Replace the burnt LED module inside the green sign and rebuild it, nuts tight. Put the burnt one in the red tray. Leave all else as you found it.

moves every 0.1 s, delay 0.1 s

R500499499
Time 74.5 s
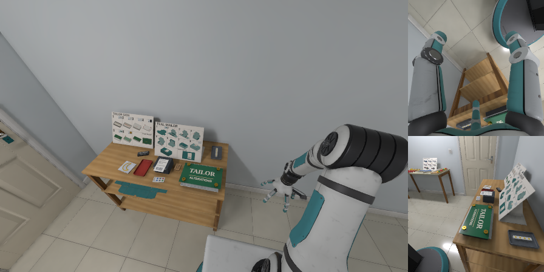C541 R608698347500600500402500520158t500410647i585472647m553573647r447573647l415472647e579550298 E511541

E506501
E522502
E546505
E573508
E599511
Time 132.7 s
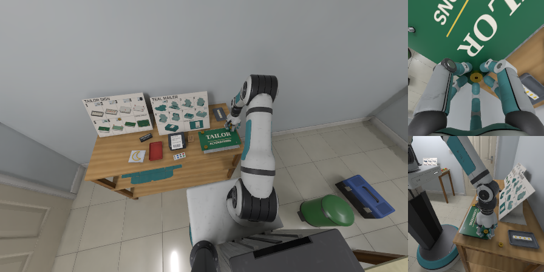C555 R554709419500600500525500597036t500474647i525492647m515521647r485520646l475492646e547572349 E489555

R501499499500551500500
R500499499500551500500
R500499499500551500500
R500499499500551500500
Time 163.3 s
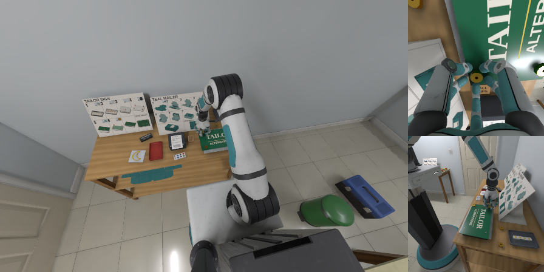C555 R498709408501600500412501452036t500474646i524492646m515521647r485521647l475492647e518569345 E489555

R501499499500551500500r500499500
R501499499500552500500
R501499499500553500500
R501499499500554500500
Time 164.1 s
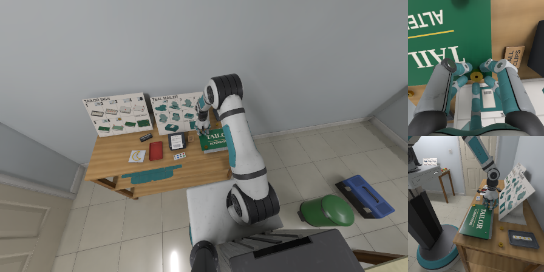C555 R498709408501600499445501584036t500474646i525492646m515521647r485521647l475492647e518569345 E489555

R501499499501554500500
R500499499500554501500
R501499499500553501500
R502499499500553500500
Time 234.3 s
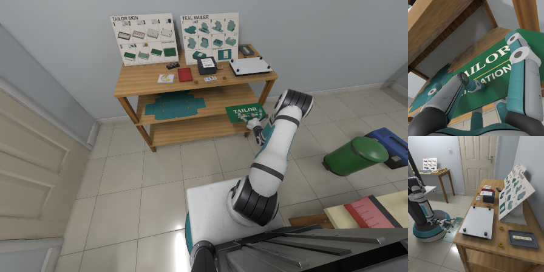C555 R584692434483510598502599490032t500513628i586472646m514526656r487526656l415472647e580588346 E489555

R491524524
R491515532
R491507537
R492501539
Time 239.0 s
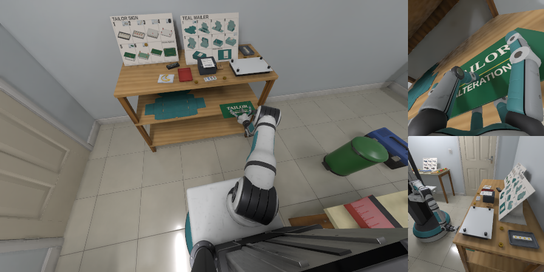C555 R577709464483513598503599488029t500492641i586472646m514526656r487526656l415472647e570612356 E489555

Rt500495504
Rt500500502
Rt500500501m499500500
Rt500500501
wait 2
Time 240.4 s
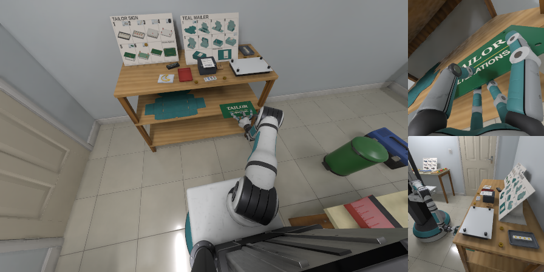C555 R579712453484510598502599490033t500484647i586472646m514526656r487525656l415472647e574611354 E489555

R504499473
R503499482
R501499491
R500499497
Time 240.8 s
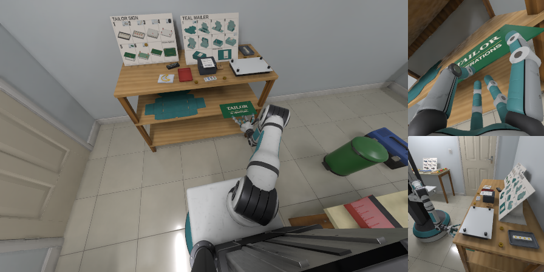C555 R581712445484511598502599490033t500484647i586472646m514526656r487525656l415472647e577609353 E489555

hold
hold
Rt500510499i483507507m500495499r501497499l516508507
Rt500530492i446522510l553523509
Rt500538485i440524507l558525506
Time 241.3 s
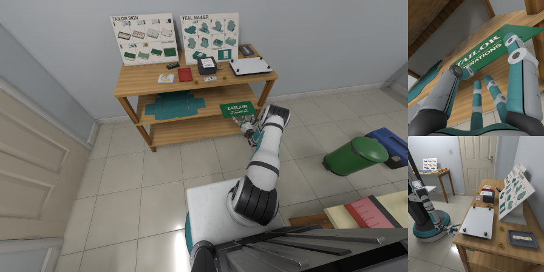C555 R581712444483510598502599490027t500490647i577475650m514523656r488523656l422476651e577609353 E489555

Rt500528486i456517502l542518501
Rt500517487i480508498
Rt500506495l505502500
Rl503501500
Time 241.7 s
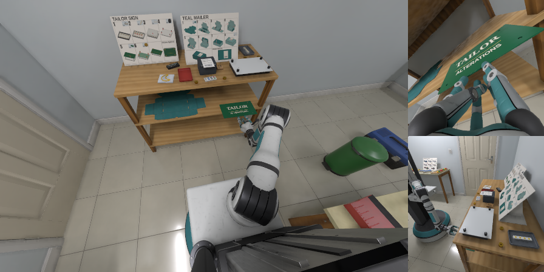C555 R581712444483510598502599490034t500525630i526496656m514521655r488522655l472498655e577609353 E489555

hold
hold
Rt500491506i508493500l493491501
Rt500488508
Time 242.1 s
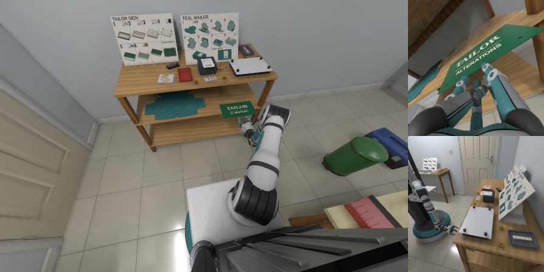C555 R581712444483510598502599490035t500525630i526496655m514521655r488522655l474498655e577609353 E489555

Rt500487508i510493501l493492500
Rt500485508i516493501l489495500
Rt500484507i517494501l487496500
Rt500484506i516494500l484495500
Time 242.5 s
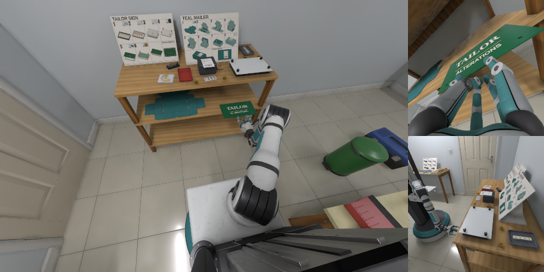C555 R581712444483510598502599490021t500505642i543486656m514521655r488522655l461487656e577609353 E489555

Rt500483505i516495499l484495500
Rt500488503i515495498l484494499
Rt500495500i515495497l484495498
Rt500501498i515495497l486495497
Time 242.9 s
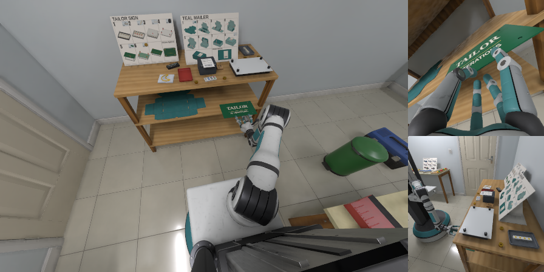C555 R581712444483510598502599490025t500489647i559481655m514521655r488522655l444482656e577609353 E489555

Ri516495496l486495496
Ri516495495l485495496
Ri514495495l484495495
R500496500498500500500i511496495l485495494
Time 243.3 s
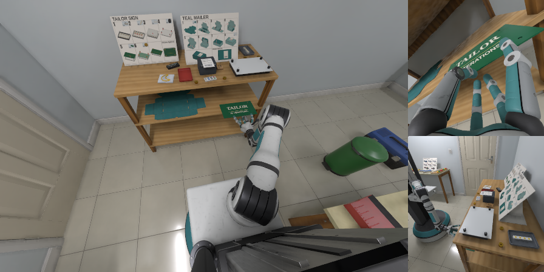C555 R581712444483510598502599490023t500491645i577475650m514521655r488522655l427476652e577609353 E489555

R501492500496500499500t500498501l490497496
R503480500497499499500t500497502
R505468500498499500500
R507454501499500500500t500498501
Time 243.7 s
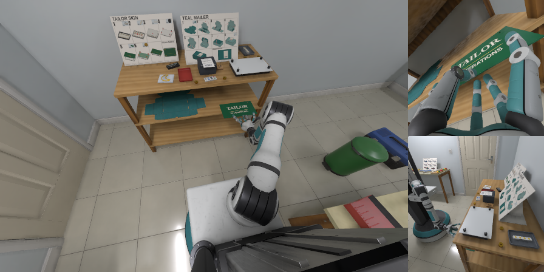C555 R582704445483515597502599485025t500489646i585472646m514521655r488522655l415472647e577599351 E489555

R508444502
R509440502499500500500
R509439502
R509439502499500500500
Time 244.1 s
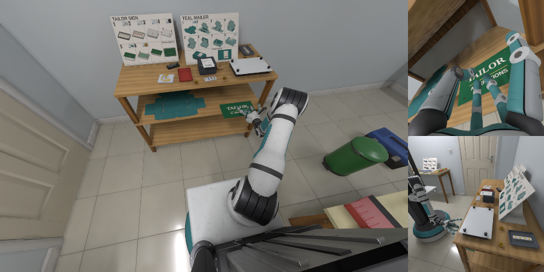C555 R585683445483516597502599484026t500488647i586472646m514521655r488522655l415472647e576583346 E489555

R509439502
R509439502499499500500
R509440502
R509439502499500499500
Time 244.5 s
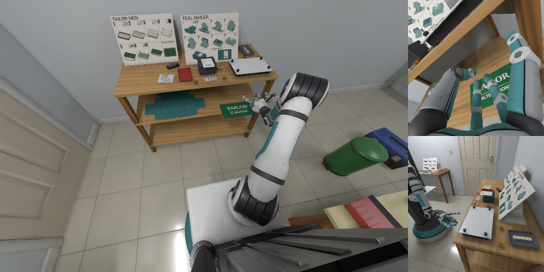C555 R590653447483518597503598483026t500488647i586472646m514521655r488522655l415472647e572560333 E489555

R509440501
R508441501499500500500
R508445502
R506453507499500500500
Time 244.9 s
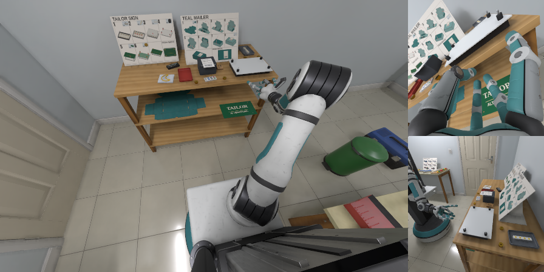C555 R593629448483519597503598481026t500488647i586472646m514521655r488522655l415472647e567547322 E489555

R503464512
R499477523498500499500
R496489530497500499500
R494496528
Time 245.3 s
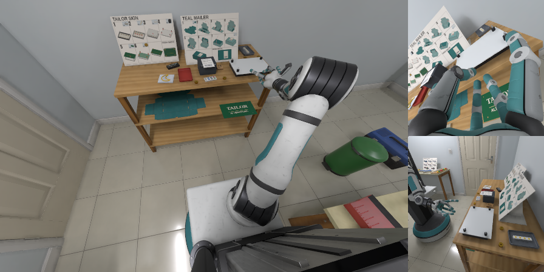C555 R594618457483523596504597478026t500488647i586472646m514521655r488522655l415472647e565547323 E489555

R496498520499500500500
R498498510
hold
R499499499500500500500
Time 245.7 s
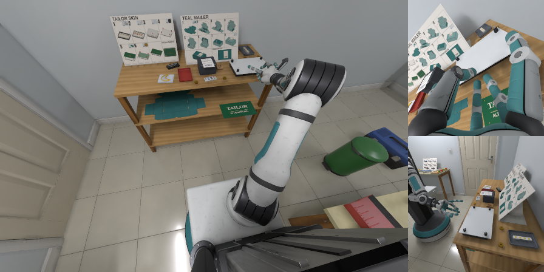C555 R593618463483524596504597477026t500488647i586472646m514521655r488522655l415472647e565549325 E489555

hold
R500499499
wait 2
R499505503
R498512509499500500500
R497519516499500499500
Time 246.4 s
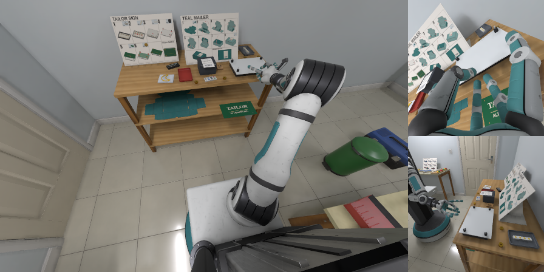C555 R592619464483524596504597476026t500488647i586472646m514521655r488522655l415472647e565550326 E489555

R496521519499500499500
R496516520
R496508519
R497502517500500500500
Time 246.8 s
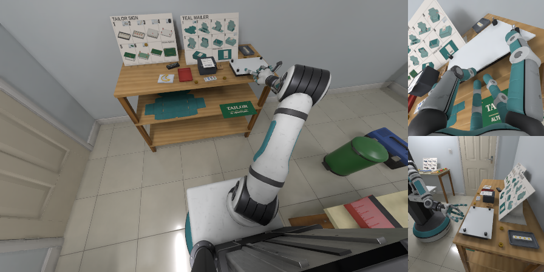C555 R591628473483526595505597475026t500488647i586472646m514521655r488522655l415472647e566558335 E489555

R497500515
R497497511
R498493506
R499490502
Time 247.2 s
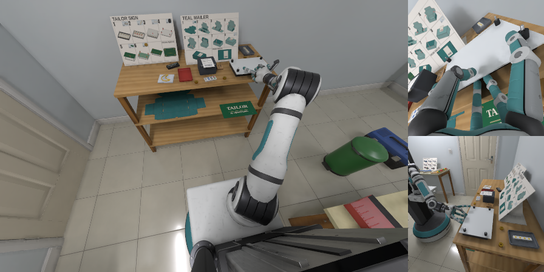C555 R590628479483526595505597474026t500488647i586472646m514521655r488522655l415472647e566561337 E489555

R500487500
R499486500
R499487501
R499491506
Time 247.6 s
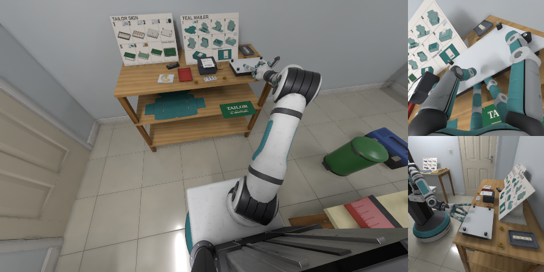C555 R590624479483526595505597474027t500488647i586472646m514522655r488523655l415472647e566560336 E489555

R498495511
R497499515
R496499516
R496500517
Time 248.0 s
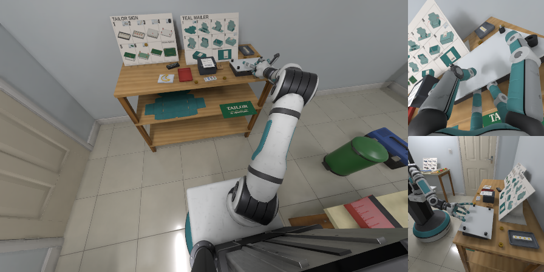C555 R589622485483526595505596474027t500488647i586472646m514522655r488523655l415472647e565564340 E489555

R496501517
R496500515
R497499512
R499499507
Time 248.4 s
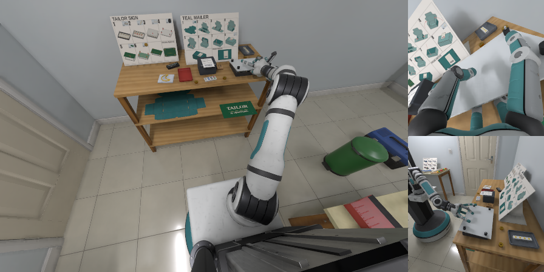C555 R587623491482526595505596474027t500488647i586472646m514523656r488523655l415472647e565568343 E489555

hold
Rm501498500
hold
Rt500511495
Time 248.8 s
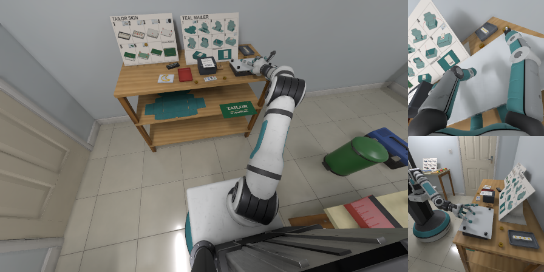C555 R587623493483526595505597474028t500488647i586472646m514523656r488523655l415472647e565570344 E489555

Rt500521487
Rm500497500
hold
Rm499497499
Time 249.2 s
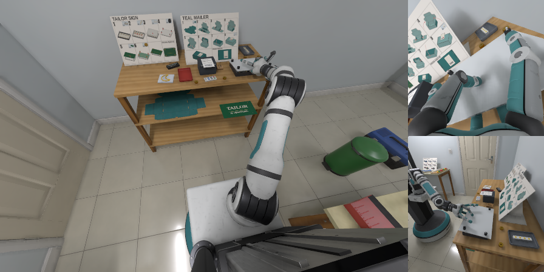C555 R587623493483526595505597474025t500507635i586472646m515523656r488523655l415472647e565570344 E489555

Rm499498499
Rt500501501
hold
hold
hold
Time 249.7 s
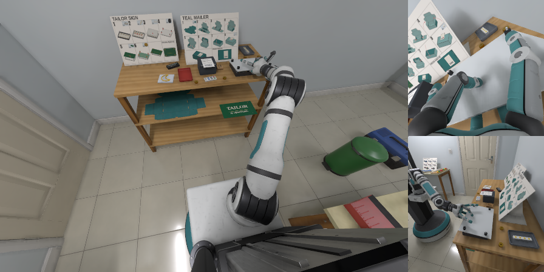C555 R587623493483526595505597474026t500508636i586472646m515524656r488524655l415472647e565570344 E489555

Rt500516478
hold
Rt500512483m499496499r500497499
Rt500508490m499493499r501494499
Rt500507492
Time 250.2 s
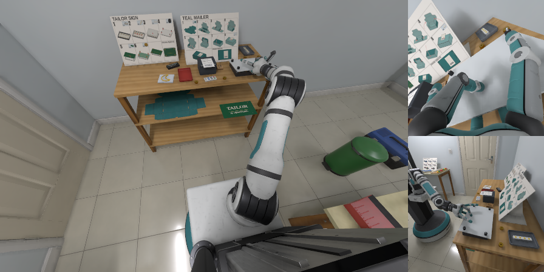C555 R587623494483526595504597475032t500514628i586472646m514526656r488526655l415472647e565570344 E489555

Rt500506493
hold
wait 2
R499499499501500500500
R499498498503500500500
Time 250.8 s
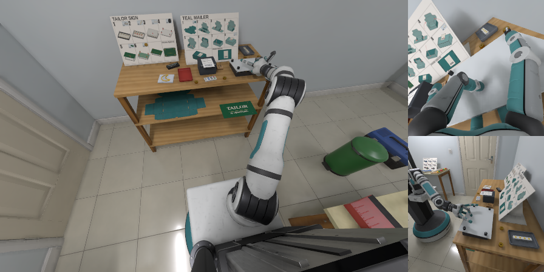C555 R587623494483525595504597476031t500513629i586472646m515525656r488525656l415472647e565571344 E489555

R500498498505500500500
R500498497506500501500
R500498497507500501500
R500497497507500501500
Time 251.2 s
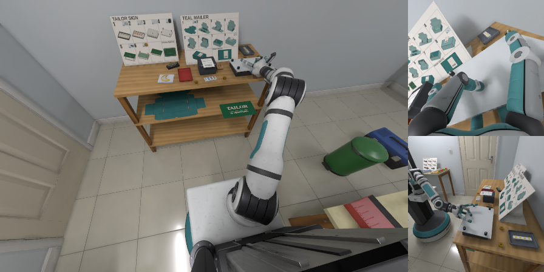C555 R587623493482518597503598482032t500513629i586472646m515526656r488526656l415472647e566571344 E489555

R500497498507500501500
R500497498506500500500m498491498
R500497498504501500500
hold
